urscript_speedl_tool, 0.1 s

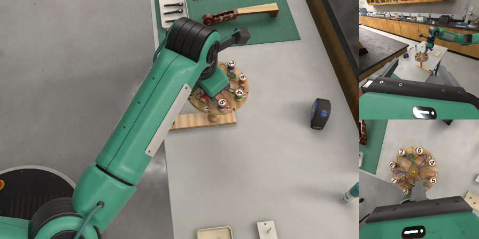R 49 659 456, 19 96 21, 60 6 -80, 0. L -170 429 787, 64 29 -71, -76 18 -62, 110. Camera 857, -2 87 50, 100 2 0

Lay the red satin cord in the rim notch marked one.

speedl(in_tool([0.001, -0.003, -0.031, 0.00, 0.44, -0.03]), a=5) # right
rq_move(255) # right
speedl(in_tool([0.000, 0.000, 0.000, 0.00, 0.00, 0.00]), a=5) # left
rq_move(0) # left
